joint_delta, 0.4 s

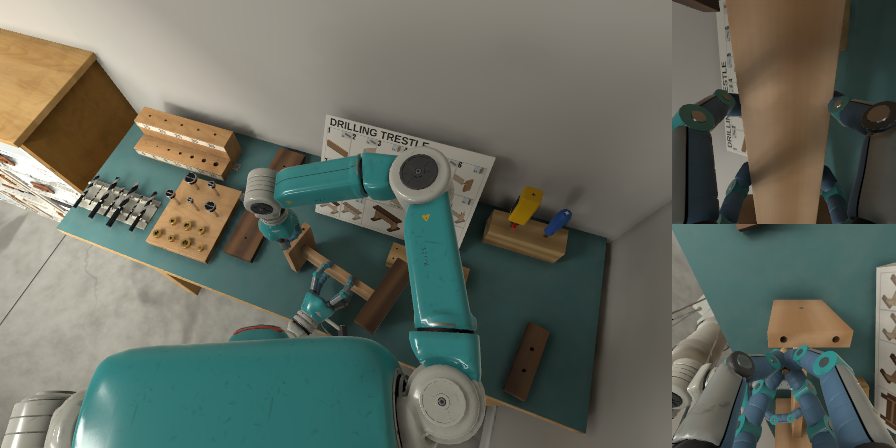R joints 96 26 -89 94 -83 75 -11, 403 -10 197, 0 -1 -100, 12 -99 1, 1, tips 0 -6 122, 7 0 122, 0 9 123, -7 0 123. L joints -3 -2 -57 89 -99 -16 140, 341 -128 81, 77 -64 1, -44 -54 -71, 78, tips 0 48 122, 44 0 123, 0 -43 122, -49 0 122. Torso joints 569. Base. Camera 28 -166 1025, 44 4 -90, -4 -100 -7

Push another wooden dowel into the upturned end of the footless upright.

R498500499503496497503499t500520486i473502479m500469474r529502477 L499500500502501500501485t500456484i440496463m504557461r558496469 B500500500
